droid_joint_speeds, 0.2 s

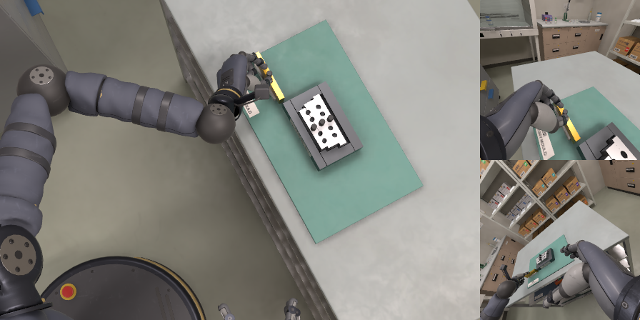R joints 32 19 -40 140 24 -82 115, 431 43 260, 14 94 -32, 94 -23 -26, 96, tips 15 -12 123, 21 106 124, 4 106 125, -13 107 122, -28 104 102. L joints 35 63 -46 102 15 -82 141, 581 483 73, 63 2 -78, 3 -100 0, 7, tips 15 -32 124, 15 -62 125, 7 -44 74, -10 -40 66, -22 -40 59. Torso joints 664. Camera 424 111 1327, 4 17 -99, 96 -28 0

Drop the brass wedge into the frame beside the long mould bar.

[0.00, 0.00, 0.00, 0.00, 0.00, 0.00, 0.00, 0.00, 0.000, 0.000, 0.000, 0.000, 0.000, 0.000, 0.000, 0.000, 0.000, 0.000, 0.000, 0.000, 0.000, 0.000, 0.000, 0.01, -0.08, -0.02, -0.12, -0.05, 0.06, -0.02, 0.94, 0.000, -0.008, 0.000, 0.001, 0.007, 0.000, 0.000, 0.000, 0.000, 0.000, 0.000, 0.000, 0.000, 0.000, 0.000, 0.000]
